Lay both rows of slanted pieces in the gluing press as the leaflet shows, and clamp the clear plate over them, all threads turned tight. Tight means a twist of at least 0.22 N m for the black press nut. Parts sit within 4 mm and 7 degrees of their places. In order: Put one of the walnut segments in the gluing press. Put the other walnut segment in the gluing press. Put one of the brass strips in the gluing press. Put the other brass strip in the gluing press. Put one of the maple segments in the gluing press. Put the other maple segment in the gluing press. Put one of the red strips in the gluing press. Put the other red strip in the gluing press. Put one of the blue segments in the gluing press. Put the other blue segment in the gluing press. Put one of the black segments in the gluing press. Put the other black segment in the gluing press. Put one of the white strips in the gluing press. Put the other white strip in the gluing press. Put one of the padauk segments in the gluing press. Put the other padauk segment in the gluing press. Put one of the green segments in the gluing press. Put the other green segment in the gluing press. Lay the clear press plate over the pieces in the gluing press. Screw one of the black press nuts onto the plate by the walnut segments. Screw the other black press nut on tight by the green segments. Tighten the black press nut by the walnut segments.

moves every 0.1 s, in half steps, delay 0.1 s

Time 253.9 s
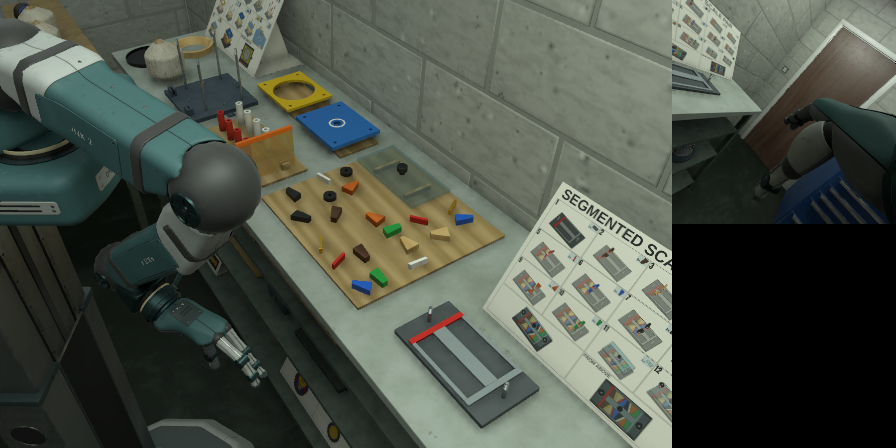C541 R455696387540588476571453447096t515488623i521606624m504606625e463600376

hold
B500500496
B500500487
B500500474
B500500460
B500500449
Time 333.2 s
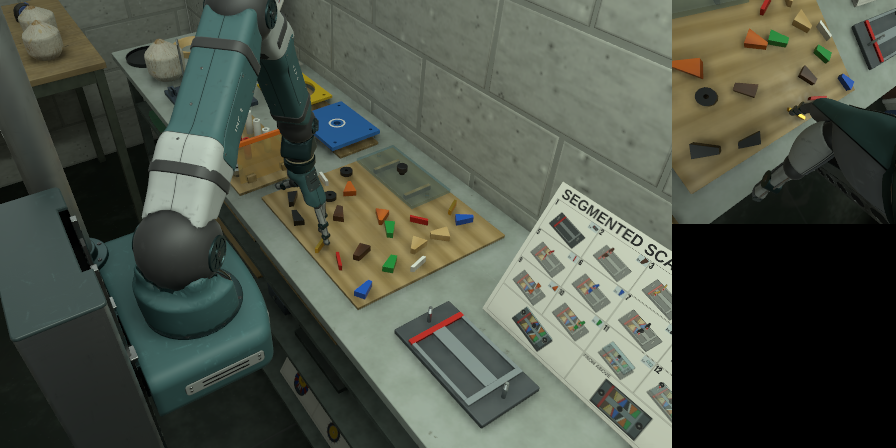C541 R474713511453580537562560450096t515488623i523624615m504653602e463582455

R617496543500508500500
R621500544
R623500543
R623500543
R617502540501502499500
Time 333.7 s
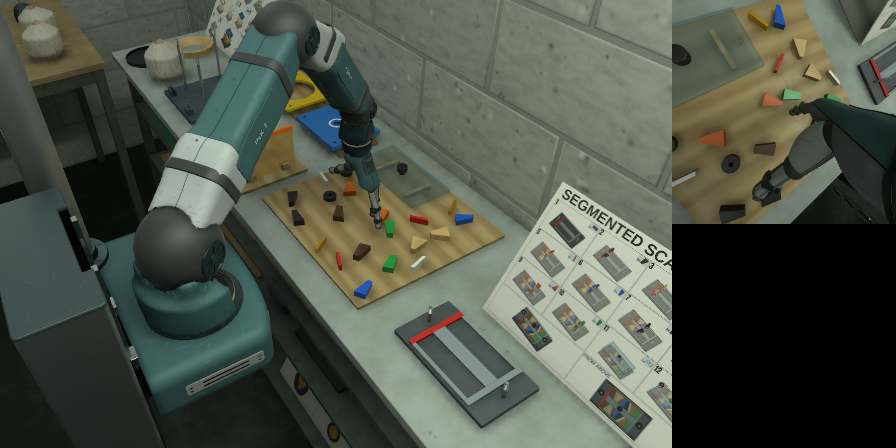C541 R506712523454580539560560447096t515488623i523624615m504653602e478592457

R606504538
R584508529501502499500
R559514521
R530510511501502499500
hold
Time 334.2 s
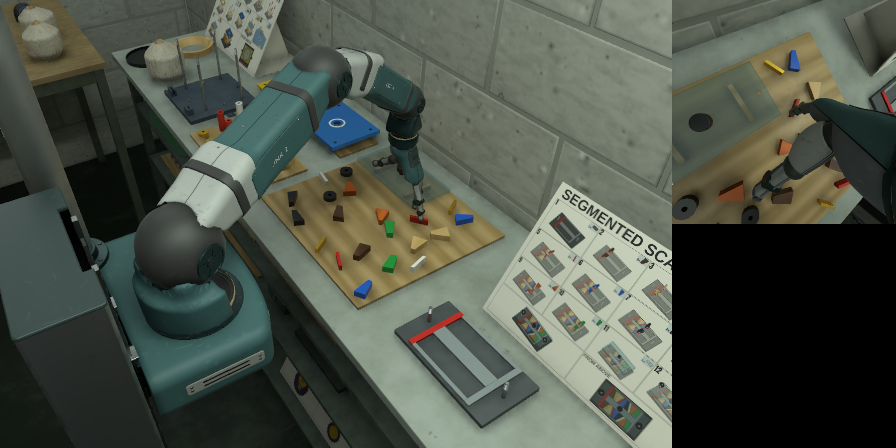C541 R529714531455580540559560446096t515488623i523624615m504653602e490610458

hold
hold
hold
hold
R500500500
hold
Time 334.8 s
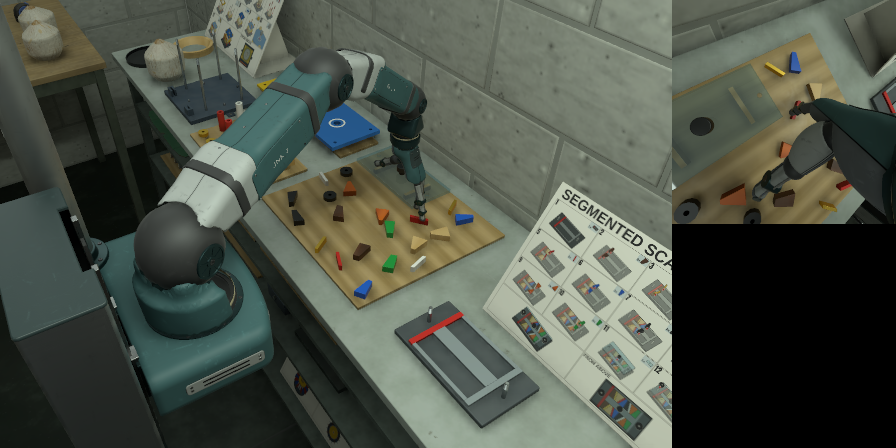C541 R529714531455580540559560446096t515488623i523624615m504653602e490611458

hold
R500510500
R500520500
R499524501
R499522499500496500500
R492514488500476500500
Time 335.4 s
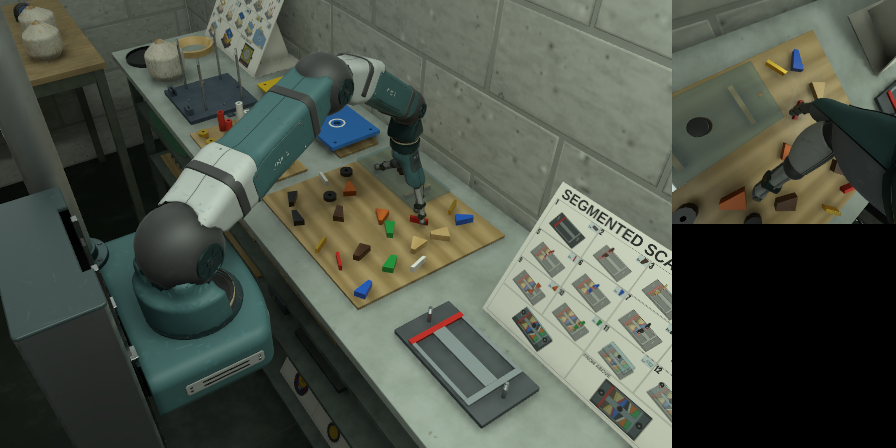C541 R529718531455580540559560446096t515488623i523624615m504653602e491613459

R483504477500454500500
R480500469500440500500
R482500463500436500500
R488498460500432500500
R493500456500428500500
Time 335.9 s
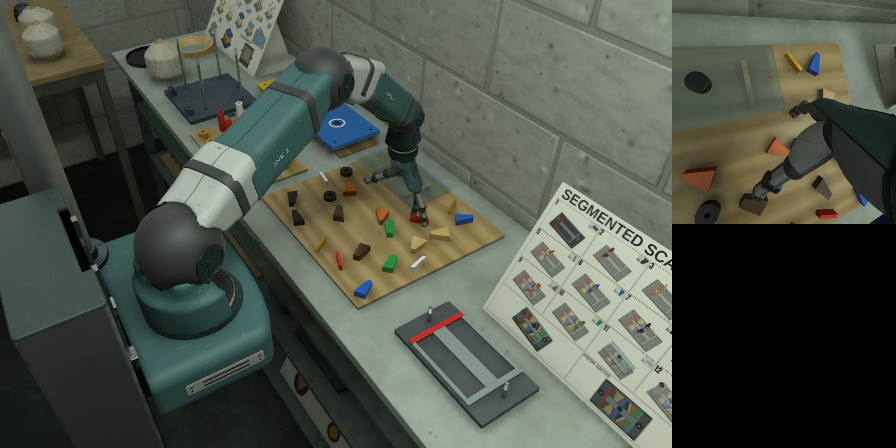C541 R525720524443580519576560475096t515488623i523624615m504653602e491609458

R499500456500426500500
R505500456499428501500
R509498460499430501500
R513500461500432500500
R518500465500438500500
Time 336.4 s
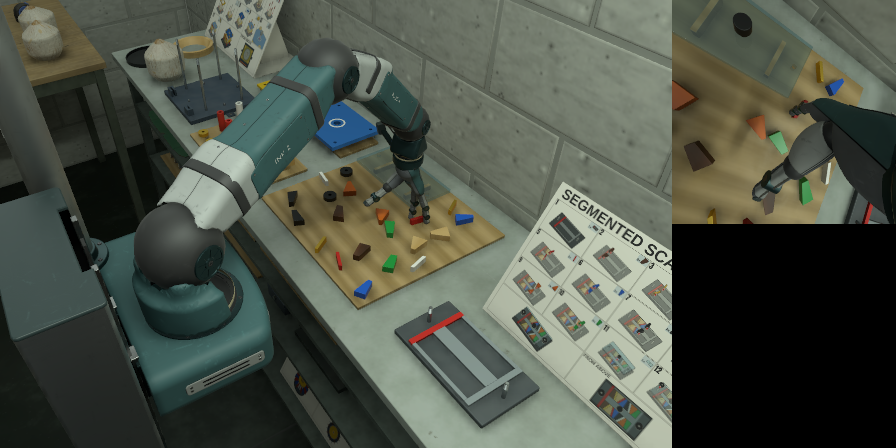C541 R525720511444580479575560528096t515488623i523624615m504653602e493605455

R518500471500446500500
R512500484500468500500
hold
R500500500499498501500
hold
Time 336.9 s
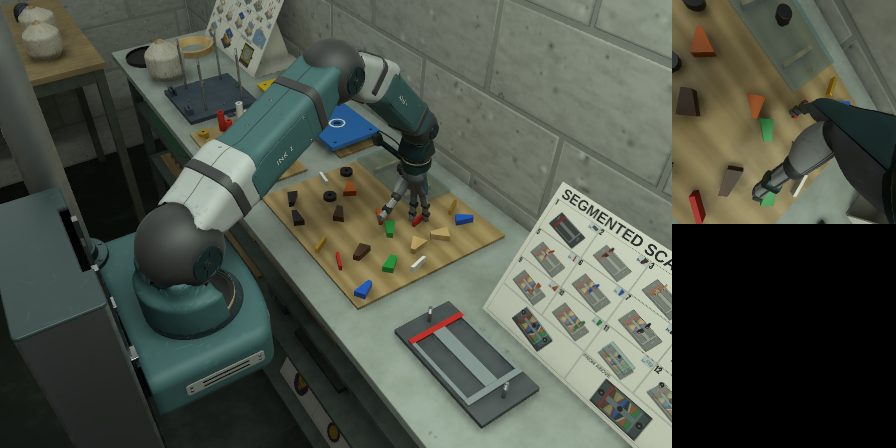C541 R529720504456580459559560554096t515488623i523624615m504653602e495605453

R500500500500500500500
hold
hold
R495498506500514500500
R489492512500526500500
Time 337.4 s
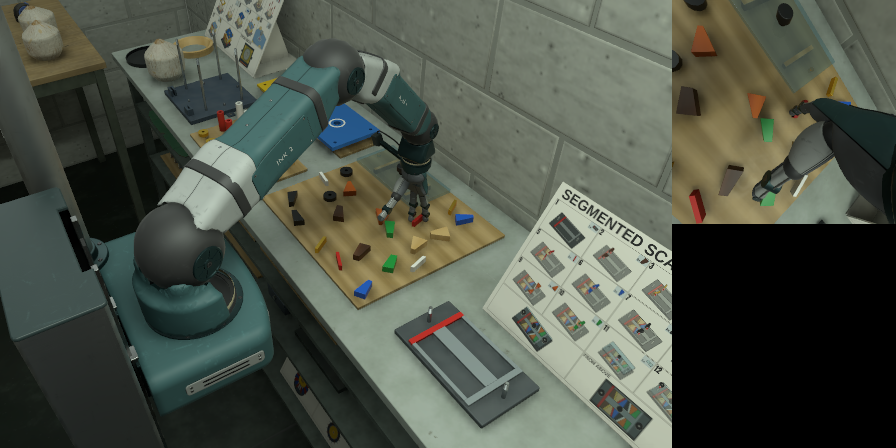C541 R529720504456580459558560554096t515488623i523624615m504653602e495605453

R493474510500520500500
R506460508
R538466518501496499500
R568484529503490497500
R580498534503488497500
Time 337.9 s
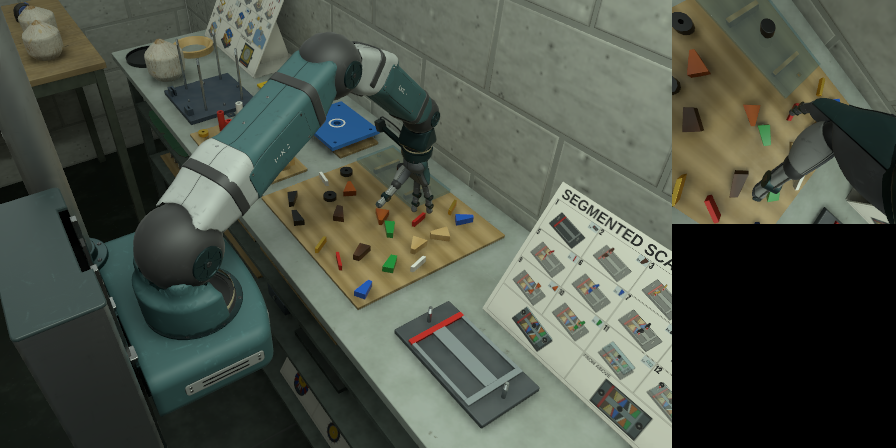C541 R530713508452580465565560548096t515488623i523624615m504653602e494603453

R578506532503488497500
R562512526503492497500
R545516519503494497500
R523512510
hold
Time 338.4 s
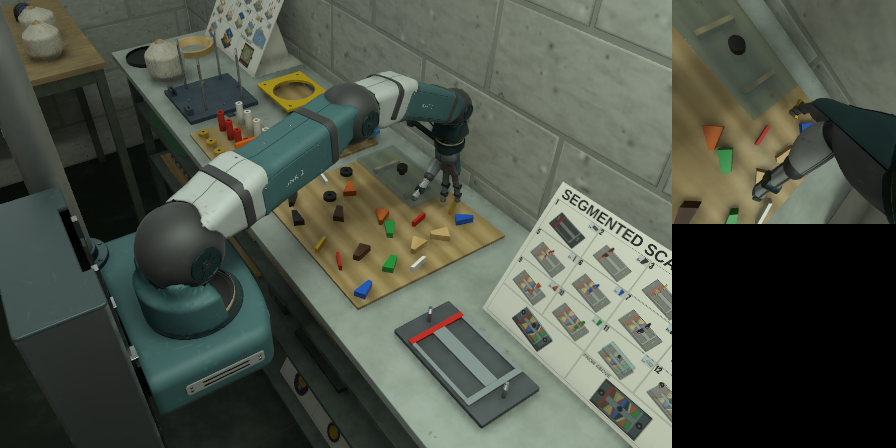C541 R549715515457582462561557554096t515488623i523624615m504653602e501625454

hold
hold
R501500501
hold
hold
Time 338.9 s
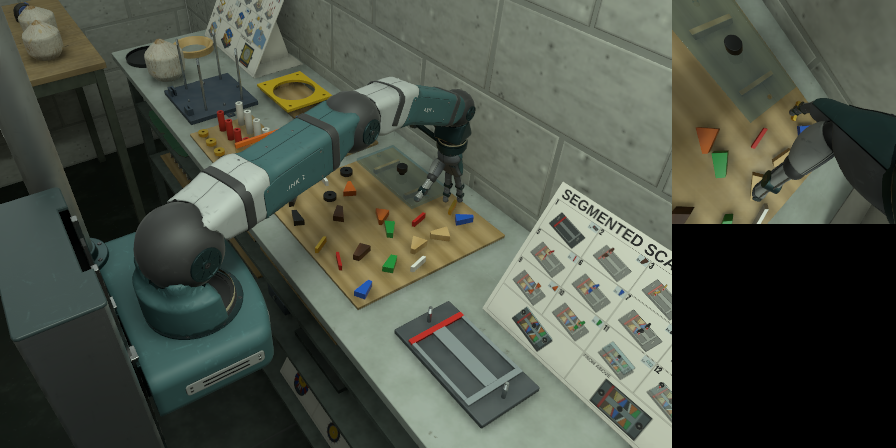C541 R550716516457582462561557555096t515488623i523624615m504653602e501627454

hold
R501508499
R501518499
R500524497500502500500
R500524497501498499500
R507516493501484499500
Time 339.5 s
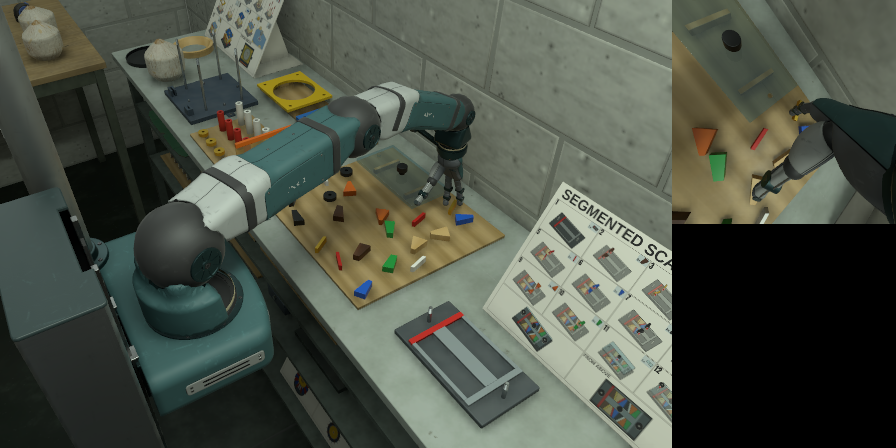C541 R550719515457582463562557554096t515488623i523624615m504653602e502629454

R515506486500468497500
R522502482500458497500
R524502479501454496500
R524504482501456496500
R523502486501462496500
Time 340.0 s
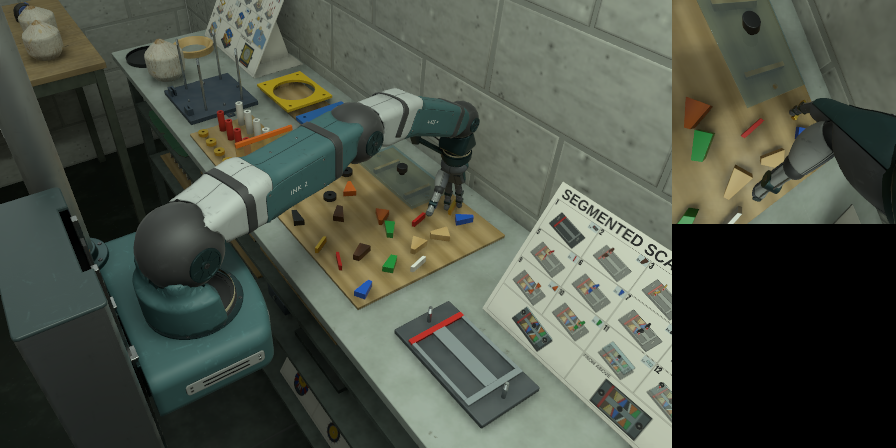C541 R555721511472583453544555571096t515488623i523624615m504653602e503631453

R514502491500476497500
hold
hold
hold
R493498505501516501500
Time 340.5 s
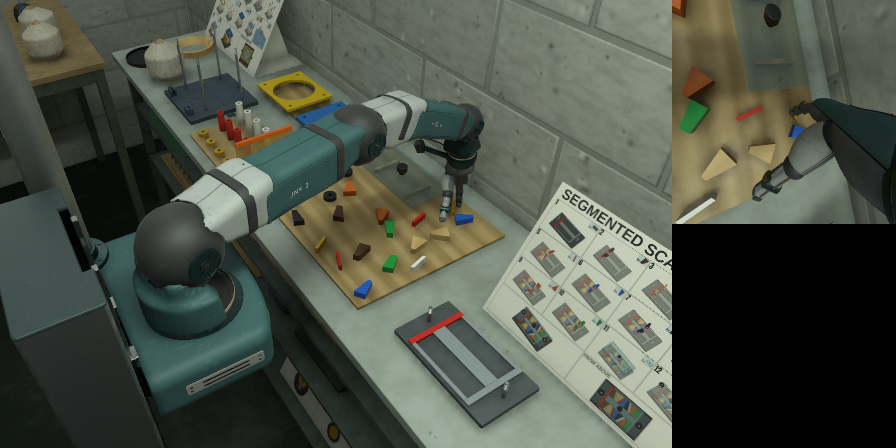C541 R558722509483584449532554578096t515488623i523624615m504653602e504632452

R486490506500526503500
R489470498
R493454483499498501500
R493460456496474502500
R492478434493456502500
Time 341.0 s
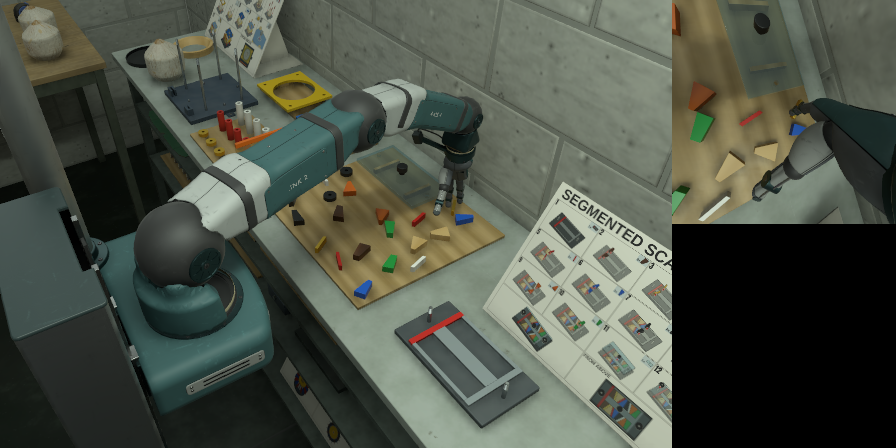C541 R556716508477584450539555574096t515488623i523624615m504653602e503623451

R493490424492446503500
R494494425493442505500
R492504437493452505500
R491510449496468504500
R496510472497484503500
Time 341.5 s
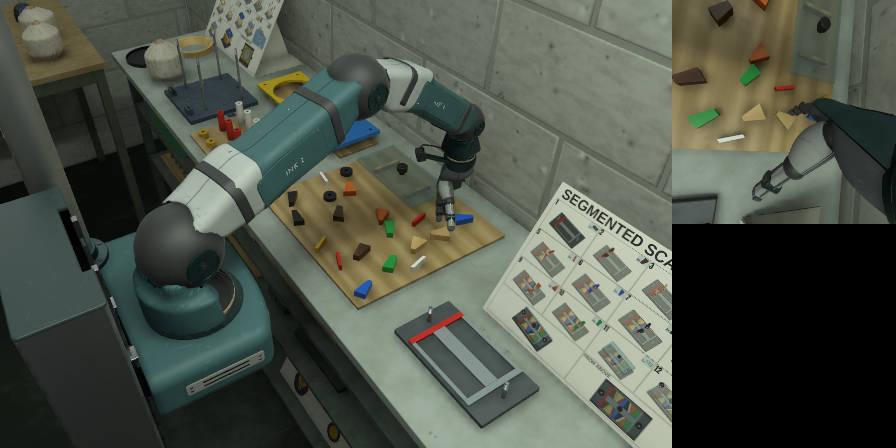C541 R554713490500580440501560580096t515488623i523624615m504653602e504607446

R500502492499494501500
hold
R499500501
hold
hold
hold
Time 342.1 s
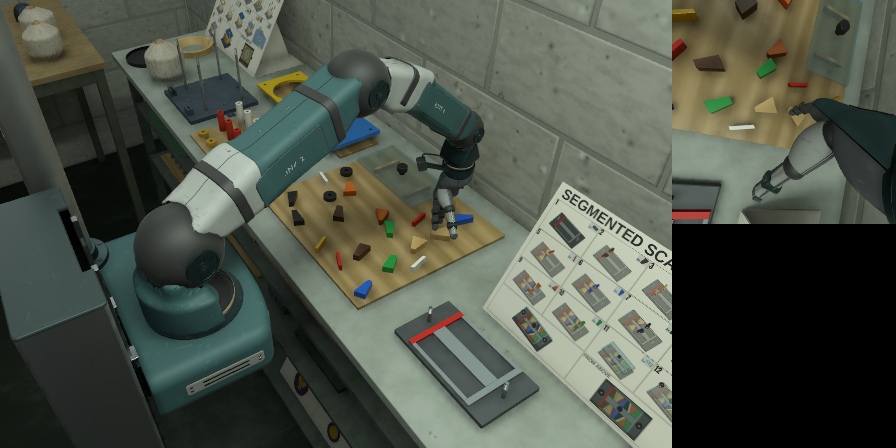C541 R554714486504580440494560579096t515488623i523624615m504653602e504605445

Ri499492505
hold
Ri499492505
hold
hold
hold
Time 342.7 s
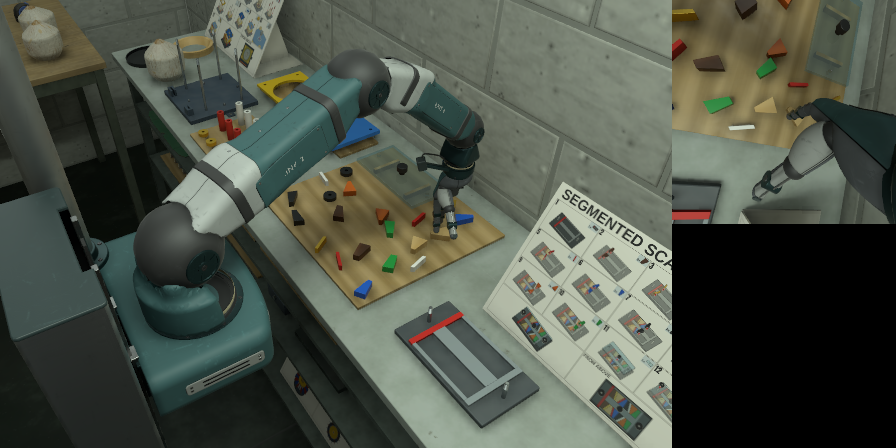C541 R554714486504580440494560579096t515488623i522615620m504653602e504605445

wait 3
R503510500500498500500
R504520498500496500500
R503526500
R500524500501502499500
R487514502501522499500
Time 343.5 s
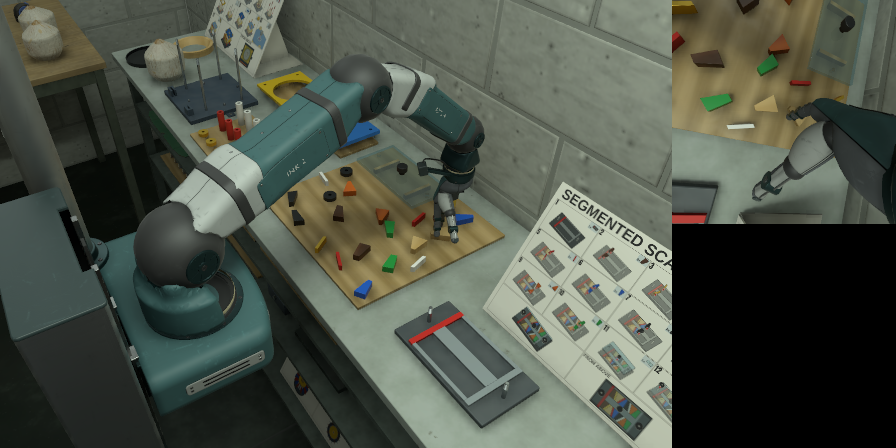C541 R555718486505580440493561579096t515488623i522615620m504653602e505608445

R476504503500542500500
R473500503500554500500
R475500504500560500500
R475500507500562500500
R474500509500564500500
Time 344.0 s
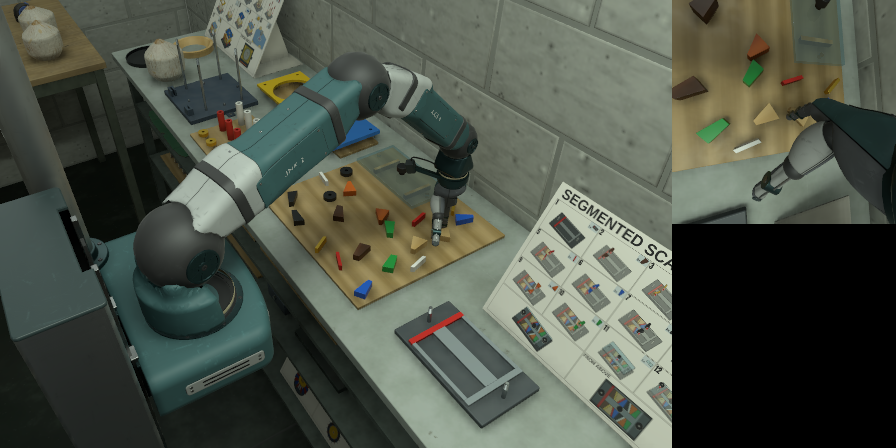C541 R548720487482580442523560576096t515488623i522615620m504653602e504607446

R477498511500568500500
R477500514500570500500
R477500517500570500500
R480500520500570500500
R484500524500572500500
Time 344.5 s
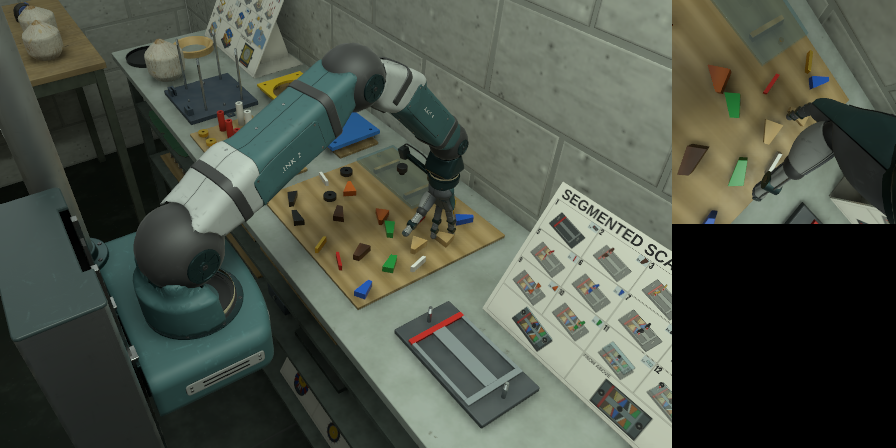C541 R540720492452580464564560547096t515488623i522615620m504653602e502603446

R487500526500572500500
R490500526500572500500
R493500526500570500500
R497500527500568500500
R500500527500566500500
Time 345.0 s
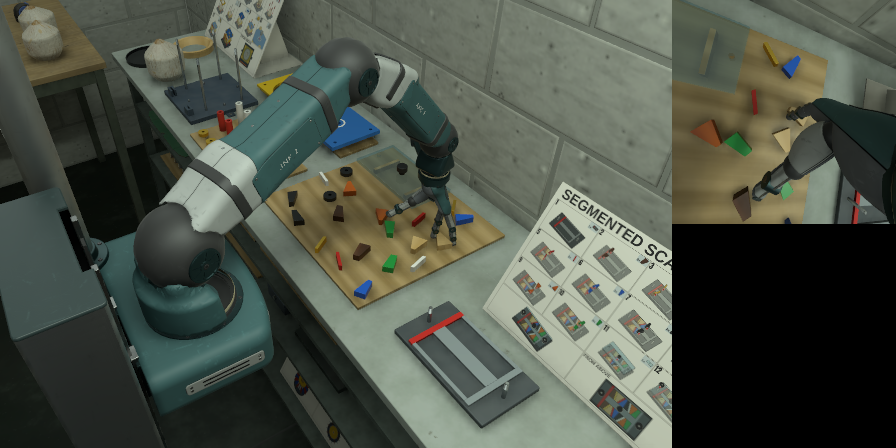C541 R537720500440580502580560497096t515488623i522615620m504653602e499602448

R504500525500564500500
R506500524500562500500
R508500521500558500500
R511500518500550500500
R506500511500530500500
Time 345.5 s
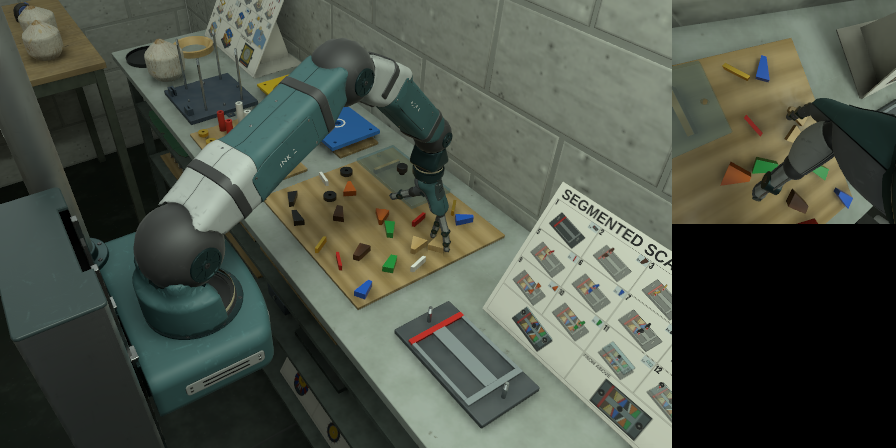C541 R538720508451580535564560453096t515488623i522615620m504653602e498603450

hold
R500498500
hold
hold
hold
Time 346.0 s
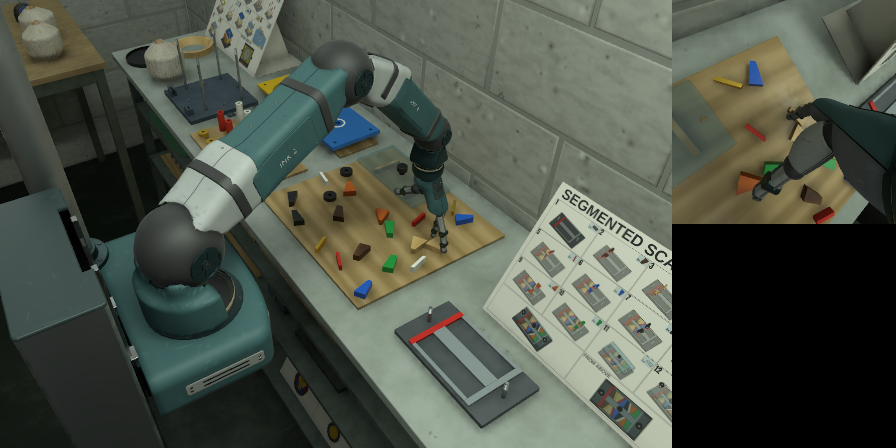C541 R539720509456580541558560445096t515488623i522615620m504653602e498604450

R494498495500486500500
R488494489500472500500
R492476491501474499500
R497460495501480499500
R498466493501468499500
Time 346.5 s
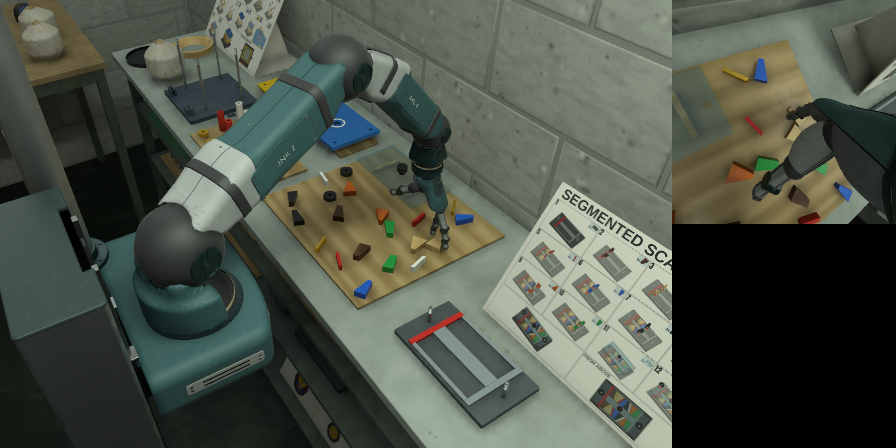C541 R538716508451580534566560455096t515488623i522615620m504653602e497601449

R499484489501450499500
R503496484503434497500
R507500477501424496500
R510500471501420496500
R515502471501420493500
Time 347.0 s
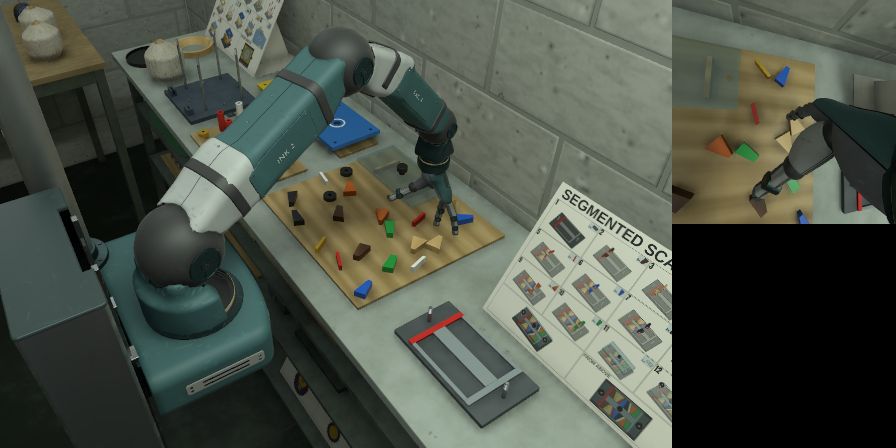C541 R538713502442581504581558498096t515488623i522615620m504653602e498598447

R522504472501420493500
R529504470498420493500
R537502474500420492500
R541502478500420492500
R547504483498420490500
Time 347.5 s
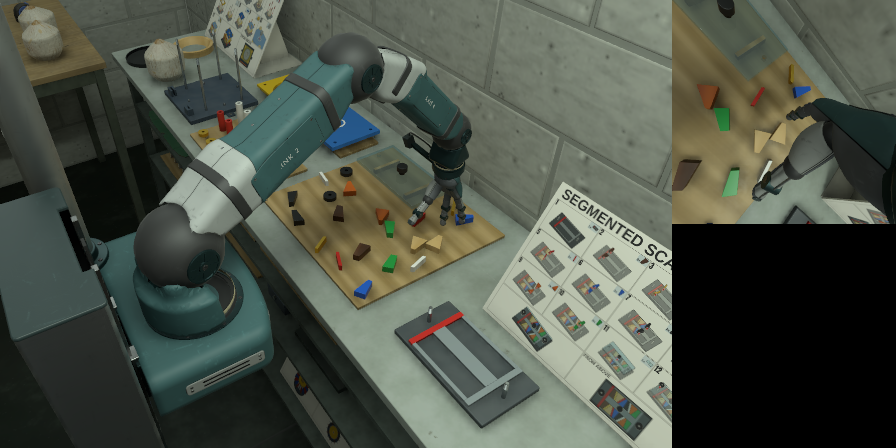C541 R546714493460585466564553556096t515488623i522615620m504653602e501599444

R552504487498420490500
R558502495495418490500
R561500501495418490500
R563500511495418488500
R565500518495418488500
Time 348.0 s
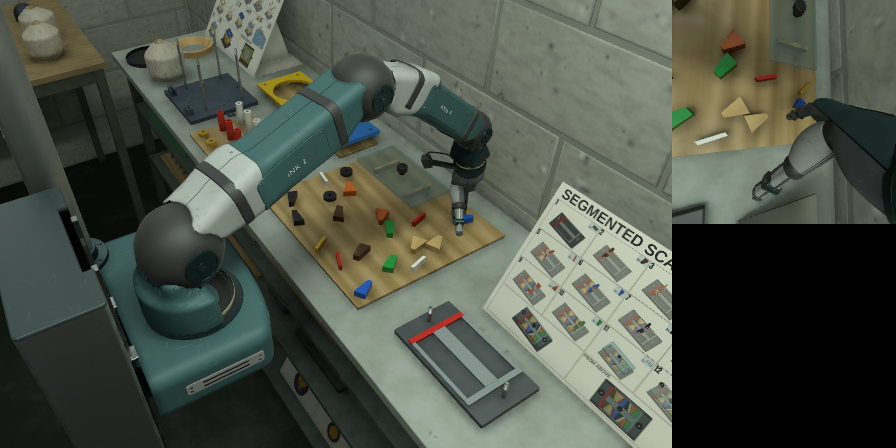C541 R563714491503585447512552584096t515488623i522615620m504653602e505607444

R562500526495420488500
R558500531495426488500
R547504529495440490500
R535510524495456493500
R519508515498476496500
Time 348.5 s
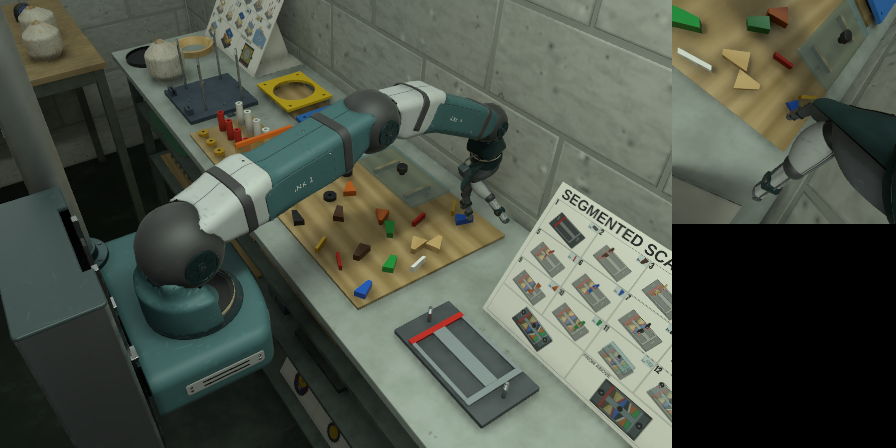C541 R579715499543580459464557574096t515488623i522615620m504653602e508622446

hold
hold
hold
hold
hold
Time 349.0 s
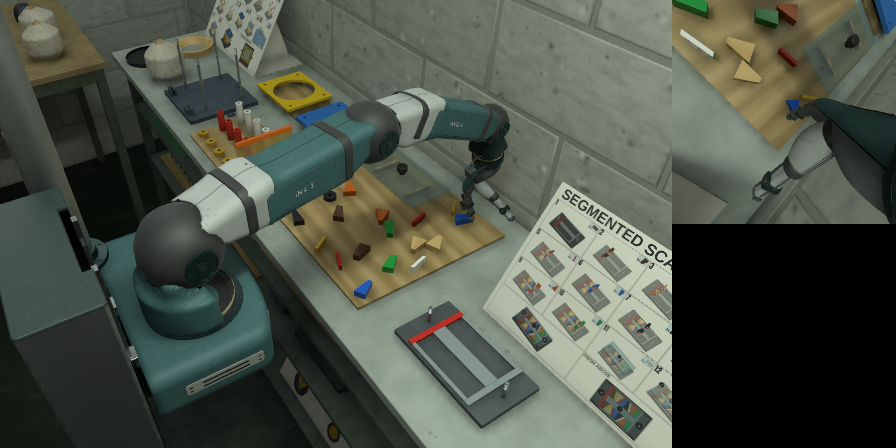C541 R581716500547579461460558571096t515488623i522615620m504653602e509627446

hold
Ri501509494
hold
hold
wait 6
R478512494502544510500
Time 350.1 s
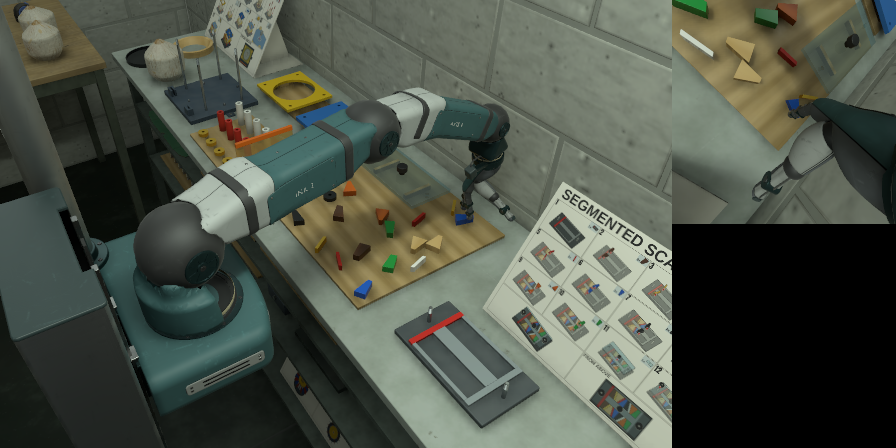C541 R581715500547579461460558571096t515488623i523620617m504653602e509627446

R461524487501582517500
R471528490499562513500
R486524495500528506500
R486514498500528506500
R476502500498544509500
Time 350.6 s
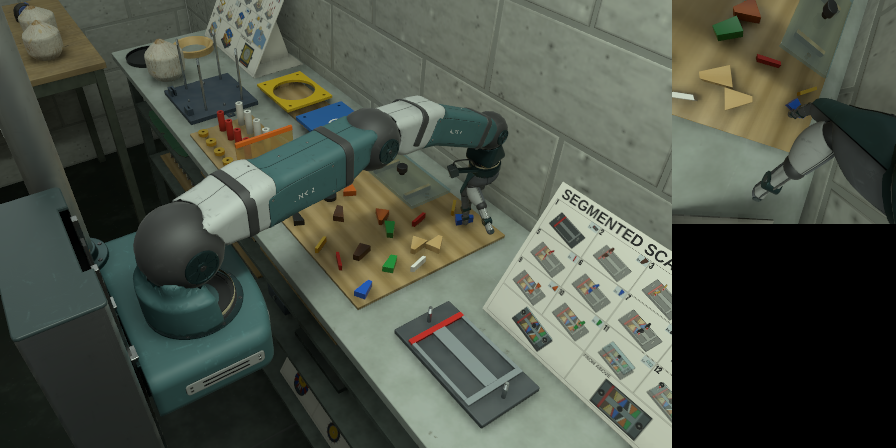C541 R574721498520583448488555583096t515488623i523620617m504653602e509630447

R467496500495558512500
R463494499495564512500
R462494501495566509500
R458494502495570509500
R456494507496574504500
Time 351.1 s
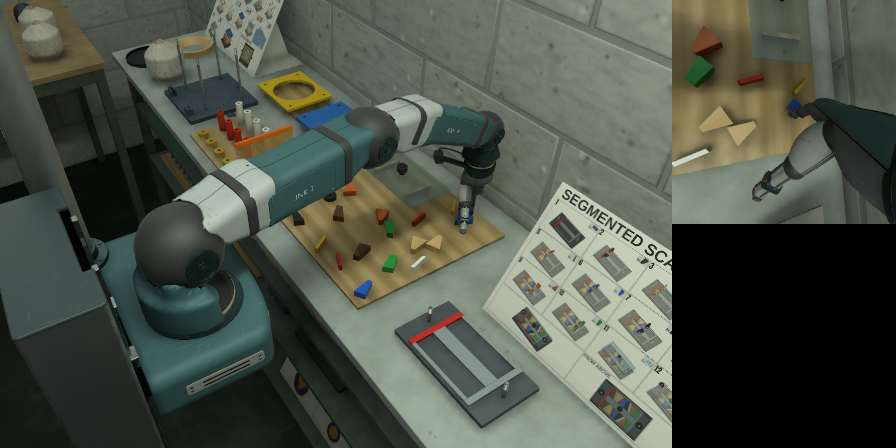C541 R564720498483581444526558577096t515488623i523620617m504653602e508629447

R455498511499574501500
R456498519500574500500
R456500525500576500500
R462500530500576500500
R468500533500574500500
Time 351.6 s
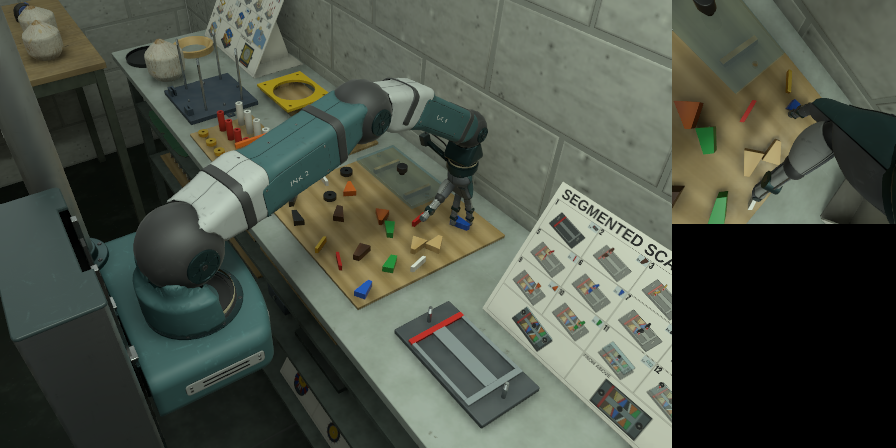C541 R551720503449580468568560542096t515488623i523620617m504653602e505618449

R474500538500572500500
R480500541500572500500
R485500543500570500500
R490500542500566500500
R495500539500560500500
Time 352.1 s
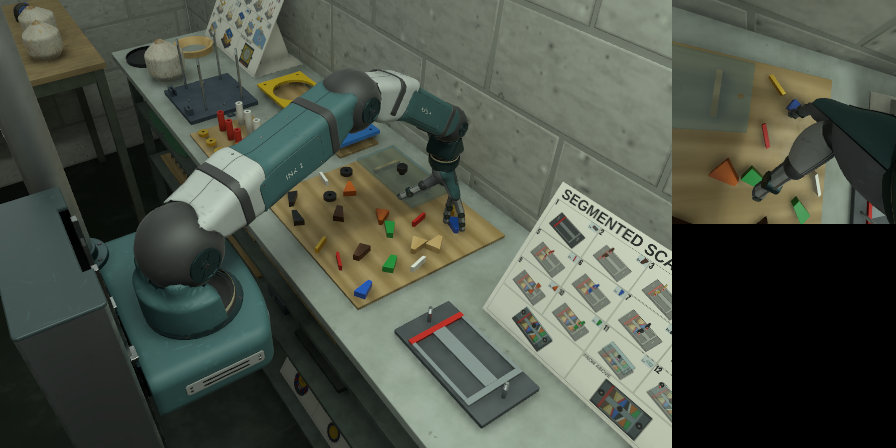C541 R544720515440580507579560490096t515488623i523620617m504653602e501617452

R499500534500552500500
R501500520500532500500
hold
hold
R500500500
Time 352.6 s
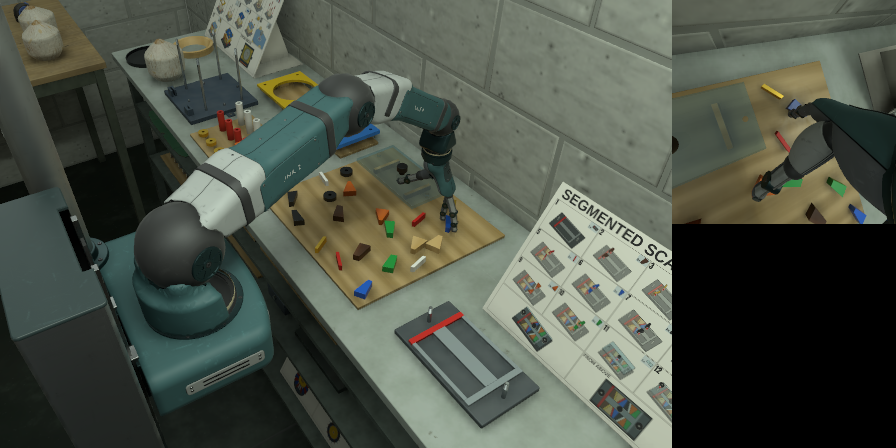C541 R544720522447580528570560462096t515488623i523620617m504653602e499620455

R500500500500498500500
R495498490500484500500
R493494483500470500500
R496484486500476500500
R498476493
